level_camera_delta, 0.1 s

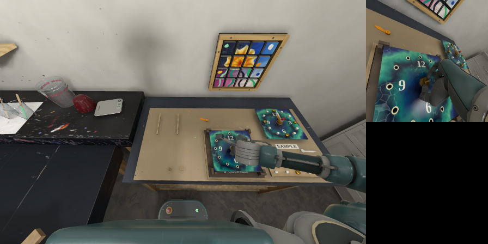R 257 581 254, 0 100 1, 56 -1 83, 11, tips 19 28 107, 18 64 108, 7 44 63, -10 42 57, -22 41 52. Base. Head 0 54. Camera 1441, 0 81 59, 100 0 0

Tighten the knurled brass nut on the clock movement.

R500503499498503500489t501516492i502485492m500500500r500501499l500500500 B500500500 E500500
